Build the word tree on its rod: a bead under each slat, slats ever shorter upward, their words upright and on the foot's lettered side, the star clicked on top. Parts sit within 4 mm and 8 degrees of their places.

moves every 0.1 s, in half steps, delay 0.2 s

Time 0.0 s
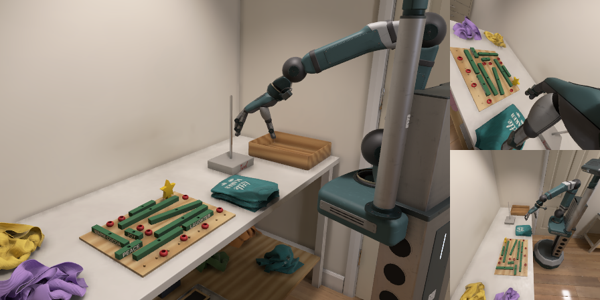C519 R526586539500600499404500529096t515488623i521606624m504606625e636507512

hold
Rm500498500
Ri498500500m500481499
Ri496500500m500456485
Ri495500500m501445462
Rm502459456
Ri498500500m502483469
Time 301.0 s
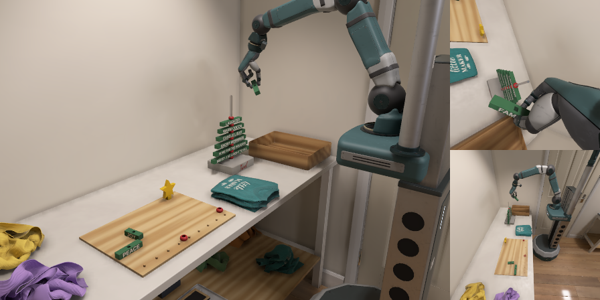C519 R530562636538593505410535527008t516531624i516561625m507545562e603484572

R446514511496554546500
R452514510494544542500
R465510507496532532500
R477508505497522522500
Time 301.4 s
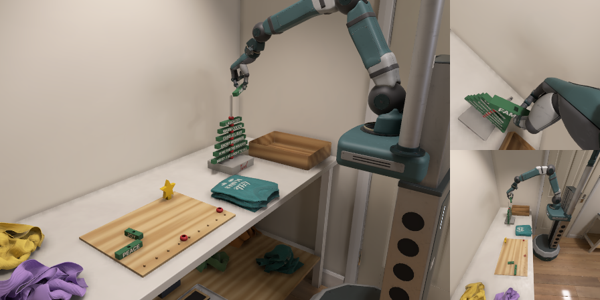C519 R515566638502600494426506567008t516531624i516561625m507545562e603483572

R490504503498510512500
R498502502499504504500
R500500500
hold
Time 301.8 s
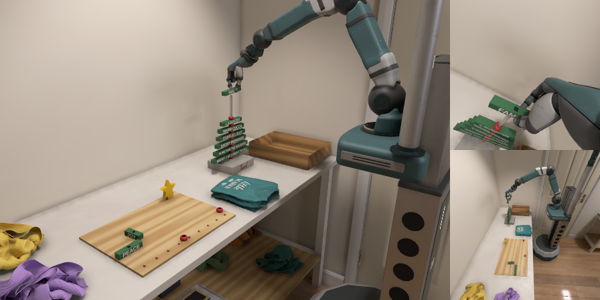C519 R510567639488599492435498576008t516531624i516561625m507545562e602484572

hold
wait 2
R498506502500498498500
R498512502501496496500
R498512502
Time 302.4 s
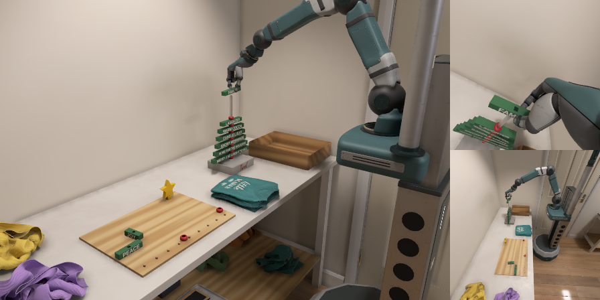C519 R510567639488599492435498576008t516531624i516561625m507545562e602484572

R498510500t499509498
R500510500
R500512500
R500512502500500498500
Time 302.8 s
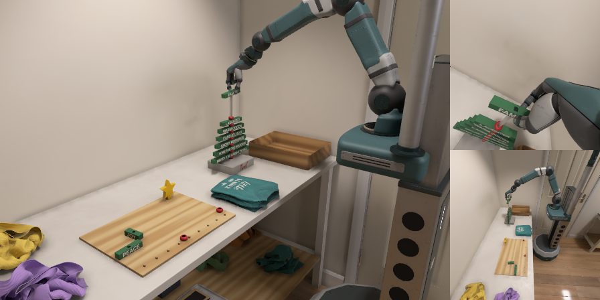C519 R510570639489599492434499575008t515531624i516561625m507545562e601485573

R502514502498500498500
R502514502
R500514500
R500516500
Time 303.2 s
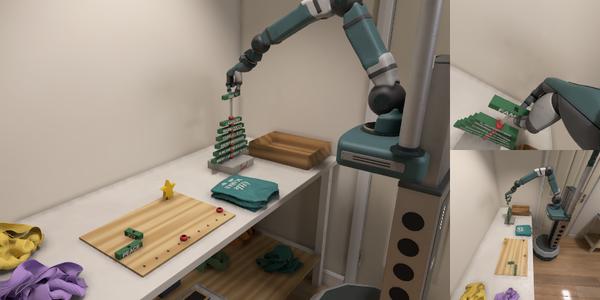C519 R510573640491599491434500575008t515531624i516561625m507545562e600485574

R500516500
hold
hold
hold
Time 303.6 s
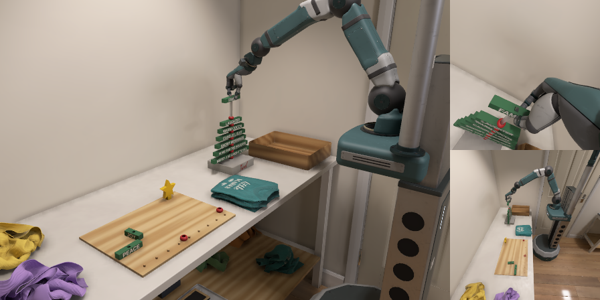C519 R510575640490599491434500575008t515530624i516561625m507545562e599486574

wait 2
R502512500
R500524500
R500540502
R500548502
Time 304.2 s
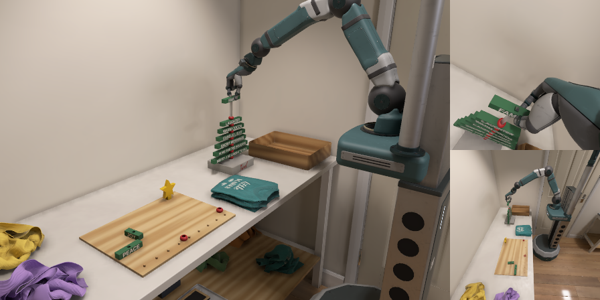C519 R510576639490599491434500575008t515531624i516561625m507545562e599486575

R500554500
R500554500
R500542500
R502528500
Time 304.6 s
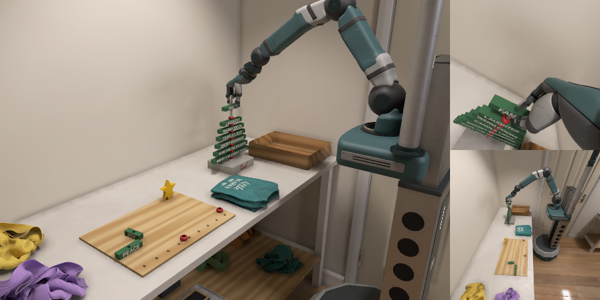C519 R510587639491599491434500575008t515530624i516561625m507545562e595490578

R502514500
hold
hold
hold
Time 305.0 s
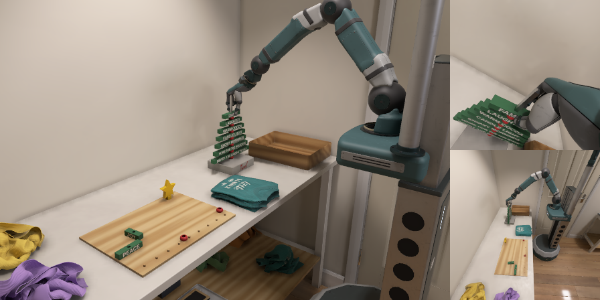C519 R510592639490599491434500575008t515530624i516561625m507545562e594491579

hold
Rt500506499i500497499m500500501
Rt500493502i499511502m500500502
Rt500476503i499527503m500499507
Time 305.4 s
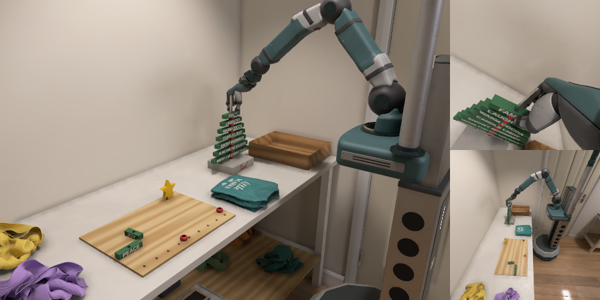C519 R510592640490599491434500575008t515530624i516561625m507545562e594491579

Rt499463500i499533501m499499509
Rt501467497i501531496m499500506
Rt501479496i501519496m500500506
hold
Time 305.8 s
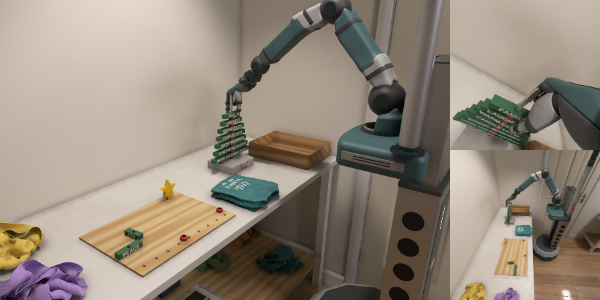C519 R510592640490599491434500575050t514502627i514592627m506544570e594491579

hold
hold
R507484507500502500500t500506501i500488501
R515466512500504500500t500511501i500483498
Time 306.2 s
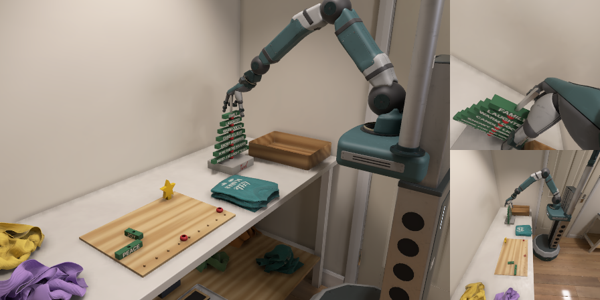C519 R510592640490599491434500575071t515488623i515605624m507544575e594491579

R512440502501504504500t500514501i500485496
R500422486503504508500t500512496i501485483
R483420459501500510500t500511490i501488485
R468430435498496512500t500512483i501490489
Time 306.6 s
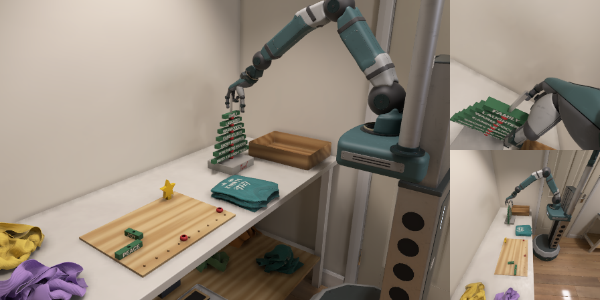C519 R512584640488599492436498577049t516501625i515587621m507544575e599486575

R457452416498492512500t500510486
R452476403497490510500t501511491i501495500
R455500397495488507500t499500500i500498500m500500499
R457516395493488505500t500503499i501495499m500500497
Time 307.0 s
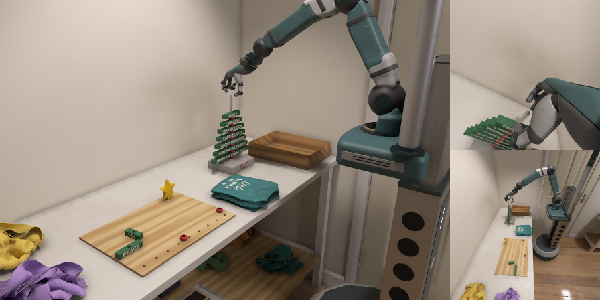C519 R505571626480598491434493574028t516516608i516574607m507544575e602482567

R459528396492488503500t500504499i500499500m499500500
R463540396492488501500t501502498m500500501
R467548399494486501500t500500499i500499500
R471552399494486501500t500502499i500497499m500500499
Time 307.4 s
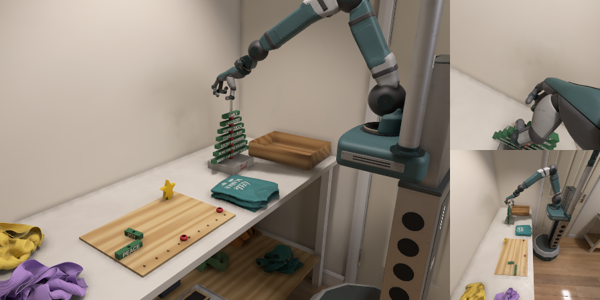C519 R496575606478596485428495569021t516521607i517570607m506544573e599483563

R473554402494488501500t500501500i500499500m499500500
R474558404494488499500t500503500i500498500m500500499
R476560404494488499500t501501501i500502501m500500501
R478562404494488499500
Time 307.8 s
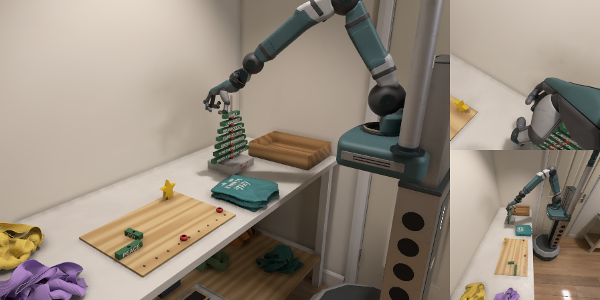C519 R490586585480596479422497562019t516522606i517569607m506544574e593485559

R480564405494488499500
R482564407494488499500
R482564407494488499500
R482564407494488501500
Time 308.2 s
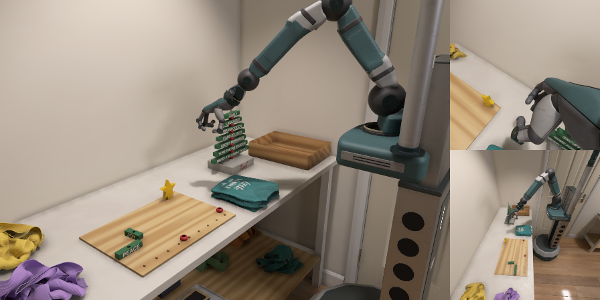C519 R486599566483595473416500555019t517523607i517570608m506544574e583490555

R482564405494488501500
R484564405496488501500
R484562407496488501500
R486562407494488501500
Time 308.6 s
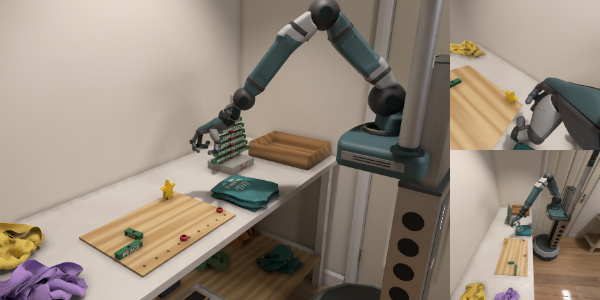C519 R483611550485594469412502548019t517523607i517570608m506544574e576496551

R486562405494488501500
R484560405494490501500
R485558403494490503500
R485556403493490505500
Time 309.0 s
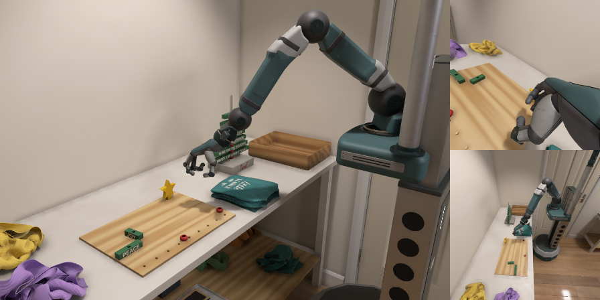C519 R479626528488593464408503539019t517523607i517570608m506544574e565508541

R485554403493488505500
R485552401493490505500
R484546409493490505500
R486538420493492507500
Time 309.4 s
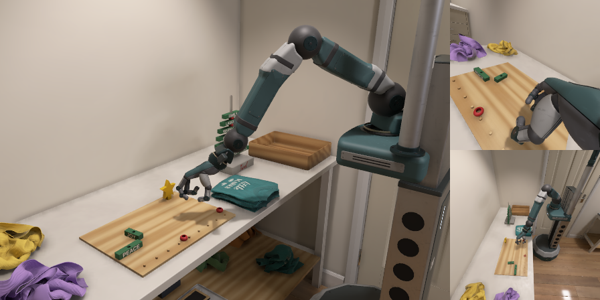C519 R476638508489591460405503532019t517523607i517570608m506544574e559520532

R490526440
R493518461496496503500
R496508481
hold
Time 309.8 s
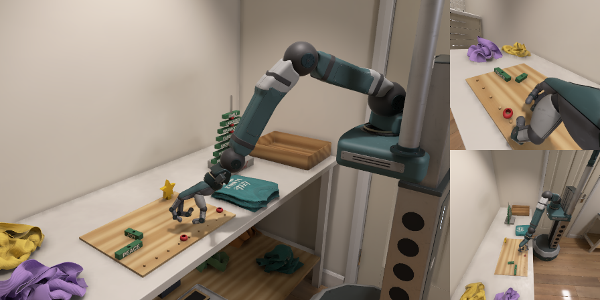C519 R473645493488589455404501527019t517523607i517570608m506544574e557528525

hold
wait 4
R497506490
R495512479500498500500
R495516475500496500500
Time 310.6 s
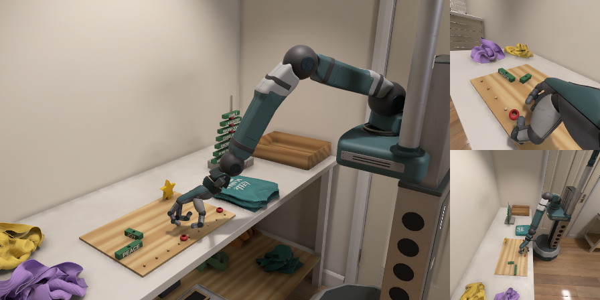C519 R473646491488588455404500527019t517523607i517570608m506544574e556529524

R496514481
R499516490
R499518496
R500520500
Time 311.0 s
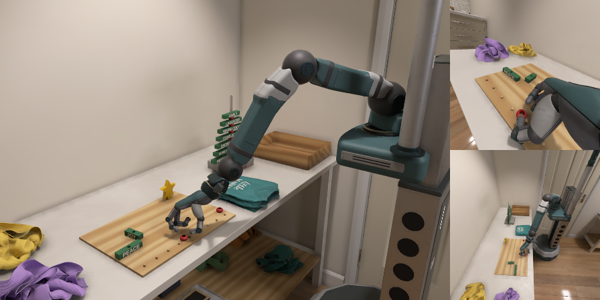C519 R472649487489588454403500525019t517523607i517570608m506544574e556533522

R500518500
R500512500
R500510500
hold
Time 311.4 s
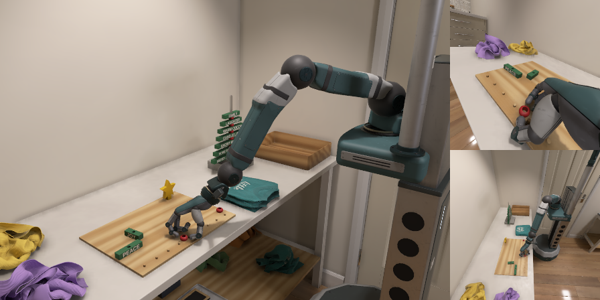C519 R472653486489588454403500525019t517523607i517570608m506544574e555536522

hold
Rt500505500i500495500
hold
Ri501495500
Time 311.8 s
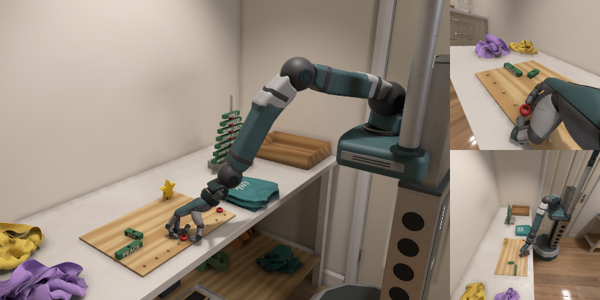C519 R472653486489588454403500525018t518524607i517569608m506544574e555536522

Ri501495500
Rt500502500i501495500
Ri500495500
Rt499500499i500499499m500500499
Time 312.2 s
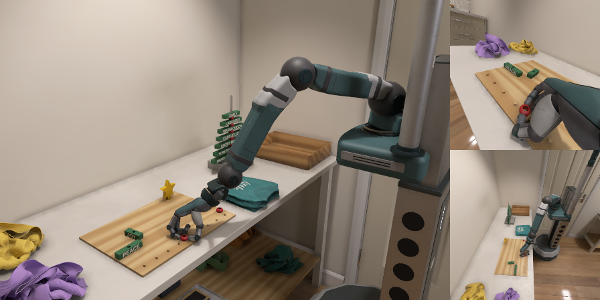C519 R472653487489588454403500525011t518528607i518564608m506544574e555536522

Rt499502498i500498498m500500497
Rt499501498
Rt500502499i500497499m500500497
Rm500500497
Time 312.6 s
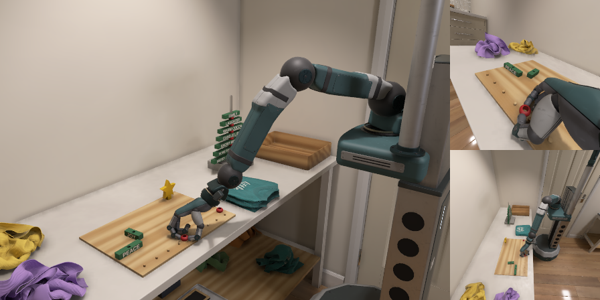C519 R472654487489588454403500525010t517528606i518563607m506544572e554536522

Rm500500497
hold
R500498500
R500486500
R500472502
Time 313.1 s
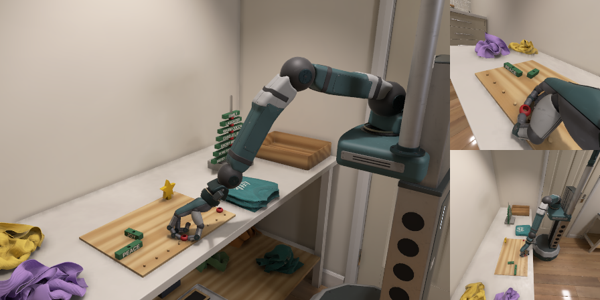C519 R472654487489588454403500525010t518529606i518563608m506544569e555536522

R501466504
R503466510
R506468529500504498500
R510466550500508498500
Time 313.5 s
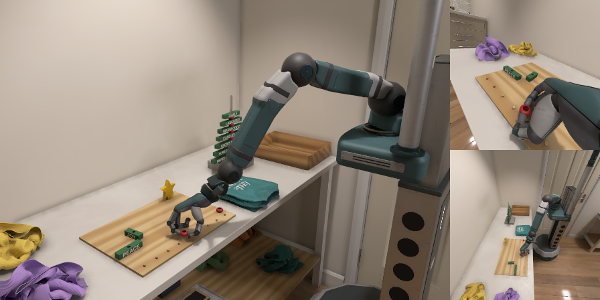C519 R472648487488588454403500525010t518529606i518563608m506544568e556531523

R517460571500512498500
R521452587500514498500
R522448596500516498500
R521446598501516496500
